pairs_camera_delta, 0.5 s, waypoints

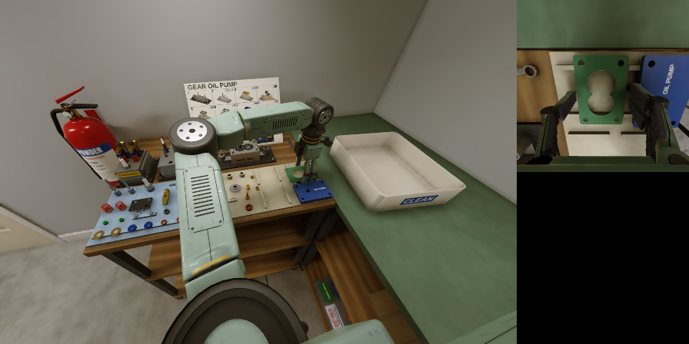R 176 -4 687, 0 71 70, 22 69 -70, 86. Camera 511, 0 -71 -70

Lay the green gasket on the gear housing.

position x=+0 y=+1 z=+7 rotation rx=+0.0 ry=+0.2 rz=+0.0
